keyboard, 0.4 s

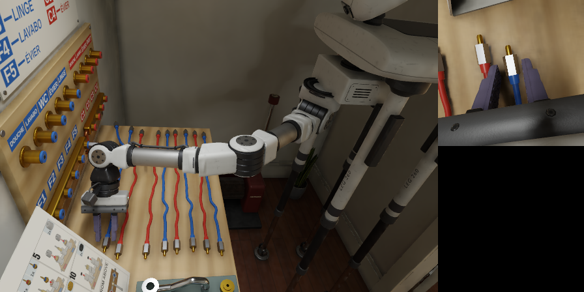R -222 681 458, 6 88 -48, -99 0 -13, 29. Camera 709, 7 60 80, 99 -12 0

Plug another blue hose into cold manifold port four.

> f11 s4 x29
